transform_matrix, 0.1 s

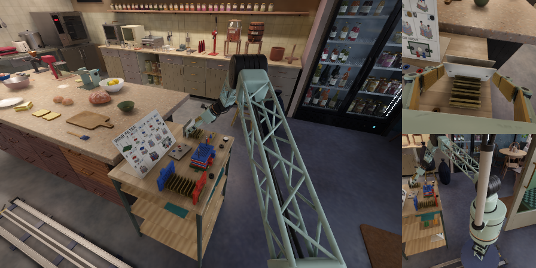R 1125 -56 929, 45 55 -71, 77 -64 0, 150. Base. Head -16 37. Camera 63 185 1666, 77 -23 -60, -28 -96 0
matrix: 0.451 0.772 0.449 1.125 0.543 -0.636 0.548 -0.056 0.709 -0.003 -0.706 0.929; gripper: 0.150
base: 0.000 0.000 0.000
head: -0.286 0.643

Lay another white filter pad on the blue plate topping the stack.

matrix: 0.450 0.771 0.450 1.124 0.543 -0.636 0.548 -0.055 0.709 -0.002 -0.706 0.954; gripper: 0.147
head: -0.284 0.643
